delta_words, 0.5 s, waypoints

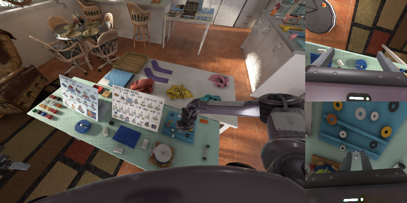R 208 747 310, 0 100 1, 99 0 10, 23. L -559 494 68, 0 100 0, -98 0 20, 110. Base. Camera 851, 0 79 61, 100 0 0

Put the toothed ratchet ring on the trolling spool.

R left 104 up 105 near 139 ccw 28 close 4 L left 1 down 1 B500500500
